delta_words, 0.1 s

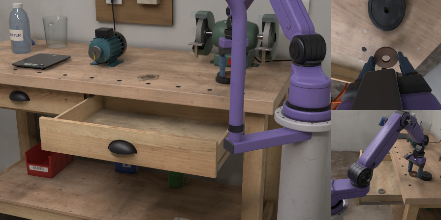R 235 490 1813, 0 100 0, 97 0 23, 66. Camera 1436, 0 33 94, 100 1 0

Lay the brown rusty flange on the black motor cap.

R left 1 up 1 away 9 close 10
